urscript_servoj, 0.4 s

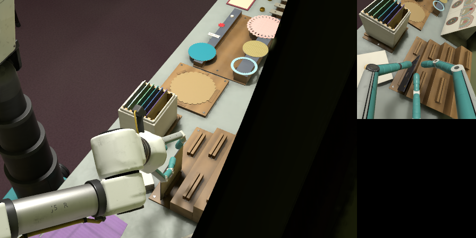R joints 85 50 -109 103 -66 36 -142, 485 0 151, 5 66 -75, 100 -8 0, 24, tips 0 -19 200, 16 9 199, -16 9 199. Torso joints 420. Base. Camera 742 -569 978, -26 61 -75, 91 41 1
servoj([1.4804, 0.8810, -1.8958, 1.7983, -1.1452, 0.6353, -2.4863])
rq_move(219)
set_thumb([0.000, -0.019, 0.200])
set_index([0.016, 0.009, 0.199])
set_middle([-0.016, 0.009, 0.199])
set_torso([0.420])
set_base([0.000, 0.000, 0.0000])

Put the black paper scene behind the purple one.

servoj([1.4263, 0.8673, -1.8928, 1.7619, -1.1491, 0.6112, -2.5268])
rq_move(245)
set_thumb([0.000, -0.012, 0.198])
set_index([0.009, 0.006, 0.197])
set_middle([-0.010, 0.006, 0.197])
